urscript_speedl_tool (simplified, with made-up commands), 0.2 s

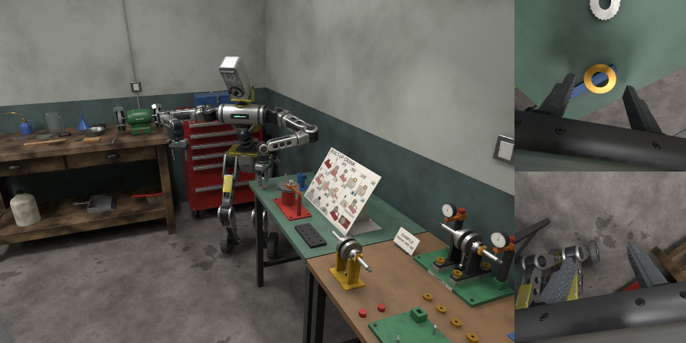R -479 718 1945, 0 100 0, -97 0 23, 70. L 19 811 1785, 0 100 0, -46 0 -89, 65. Base. Camera 850, -1 39 92, 100 2 0

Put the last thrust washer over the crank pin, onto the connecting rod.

right: speedl(in_tool([0.000, 0.000, 0.000, 0.00, 0.00, 0.00]), a=5)
right: rq_move(93)
left: speedl(in_tool([0.003, -0.002, 0.051, 0.00, 0.00, 0.00]), a=5)
left: rq_move(105)
set_base([0.000, 0.000, 0.00])
